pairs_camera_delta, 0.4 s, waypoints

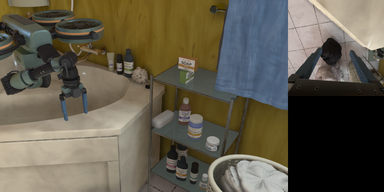R -291 77 1145, 0 88 48, 78 -30 56, 80. Camera 884, 1 -88 -47

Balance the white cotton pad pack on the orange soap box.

position x=+84 y=-38 z=+117 rotation rx=+3.9 ry=+15.6 rz=+4.4
